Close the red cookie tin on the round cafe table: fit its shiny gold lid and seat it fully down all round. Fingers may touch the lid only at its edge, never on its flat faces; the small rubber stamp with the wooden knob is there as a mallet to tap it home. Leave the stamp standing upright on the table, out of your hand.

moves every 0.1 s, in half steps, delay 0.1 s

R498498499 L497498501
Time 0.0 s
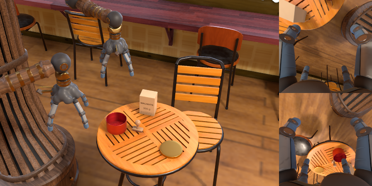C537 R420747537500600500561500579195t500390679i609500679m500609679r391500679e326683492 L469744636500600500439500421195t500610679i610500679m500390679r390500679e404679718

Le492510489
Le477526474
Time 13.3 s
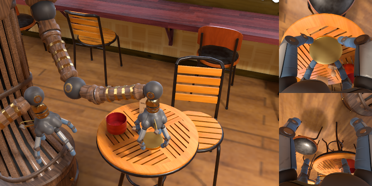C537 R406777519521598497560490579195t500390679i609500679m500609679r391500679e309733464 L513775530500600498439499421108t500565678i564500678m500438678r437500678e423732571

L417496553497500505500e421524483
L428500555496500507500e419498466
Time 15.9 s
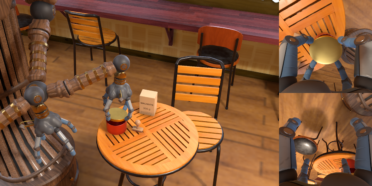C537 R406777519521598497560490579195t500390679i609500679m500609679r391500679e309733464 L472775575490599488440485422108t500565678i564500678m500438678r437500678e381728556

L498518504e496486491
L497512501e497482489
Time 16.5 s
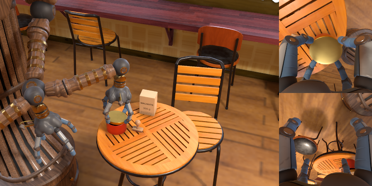C537 R406777519521598497560490579195t500390679i609500679m500609679r391500679e309733464 L472779574490599488440485422108t500565678i564500678m500438678r437500678e380722552

L498502499502500496500e492478489
L496504498508500493500e478480490
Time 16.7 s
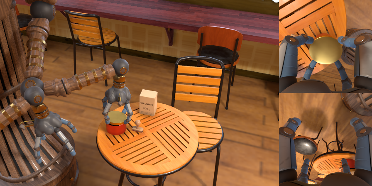C537 R406777519521598497560490579195t500390679i609500679m500609679r391500679e309733464 L471780574491599488440485422108t500565678i564500678m500438678r437500678e379720550

L495506497515500490500
L496506495516500488500
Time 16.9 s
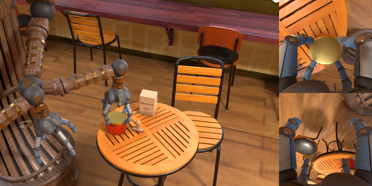C537 R406777519521598497560490579195t500390679i609500679m500609679r391500679e309733464 L471781573494600492439490421108t500565678i564500678m500438678r437500678e374718550

L498506499513500489500
L498504499508500493500
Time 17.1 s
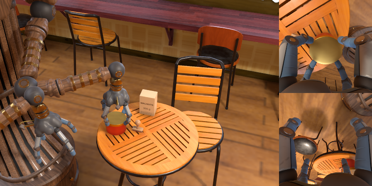C537 R406777519521598497560490579195t500390679i609500679m500609679r391500679e309733464 L471781573497600497439496421108t500565678i564500678m500438678r437500678e372719550

hold
hold
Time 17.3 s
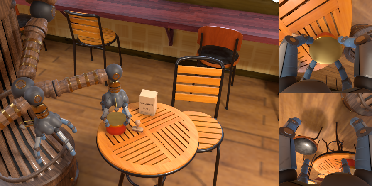C537 R406777519521598497560490579195t500390679i609500679m500609679r391500679e309733464 L471782573500600501439501421108t500565678i564500678m500438678r437500678e369720551

hold
Lt500490498i484501497m499514497r515500497
Lt500497499i495500499m500505499r505500499
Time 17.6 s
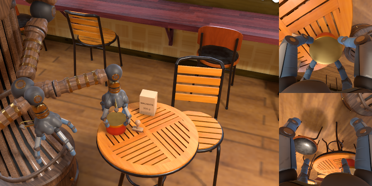C537 R406777519521598497560490579195t500390679i609500679m500609679r391500679e309733464 L471782573500600501439501421109t500566678i564500678m500437678r436500678e369720551

Lt500501500i501500500m500499500r499500500
Lt500501500i501500500m500499500r499500500
Lt500502500i502500500m500498500r498500500
Lt500502500i502500500m500498500r498500500
Lt500505500i506500500m500493500r494500500
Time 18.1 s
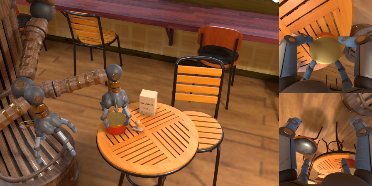C537 R406777519521598497560490579195t500390679i609500679m500609679r391500679e309733464 L471782573500600501439501421112t500568678i566500678m500436678r434500678e369720551

hold
Lt500502500
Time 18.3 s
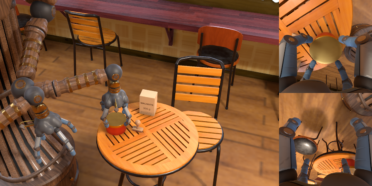C537 R406777519521598497560490579195t500390679i609500679m500609679r391500679e309733464 L471782573500600501439501421116t500570678i567500678m500434678r433500678e369720551

hold
hold
